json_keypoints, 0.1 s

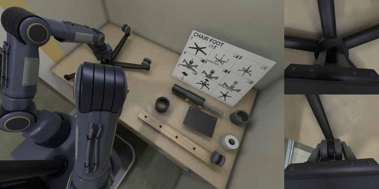R 368 63 71, 10 9 -99, 45 -89 -3, 54. L 570 253 62, 10 9 -99, 92 -39 6, 27. Base. Camera 221 -301 743, 36 27 -89, 57 -82 -2
{"right": {"points": [356.1, 52.4, 189.7, 351.4, 95.9, 72.0, 384.2, 30.0, 69.4]}, "left": {"points": [558.0, 242.2, 181.2, 591.5, 244.4, 63.7, 548.5, 262.4, 61.0]}, "base": [0.0, 0.0, 0.000]}

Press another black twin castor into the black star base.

{"right": {"points": [356.8, 53.2, 179.2, 354.4, 92.3, 61.3, 382.8, 35.4, 59.1]}, "left": {"points": [556.3, 241.6, 186.7, 595.5, 242.6, 70.0, 545.1, 263.8, 66.1]}, "base": [0.0, 0.1, 0.000]}
